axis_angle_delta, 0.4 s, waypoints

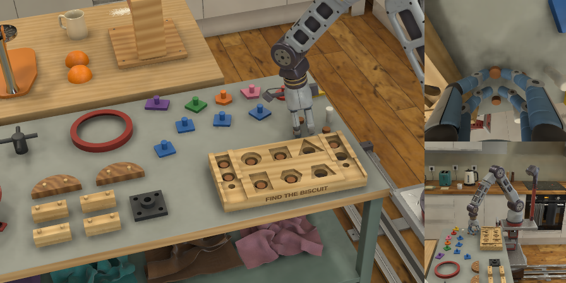R 513 -405 18, -16 4 -99, -24 -97 0, 17, tips 18 -16 146, 18 17 146, -18 12 146, -18 -13 145. Base. Camera 1068 931 1126, -17 -76 -62, -97 26 -5

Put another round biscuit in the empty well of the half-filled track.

position: 0.0 0.0 0.3; rotation: 0.74 0.63 0.25 0.1; gripper: 0.1; thumb: 0.0 1.0 -0.4; index: 0.0 -1.3 -0.5; middle: 0.0 -1.0 -0.4; ring: 0.0 0.9 -0.4
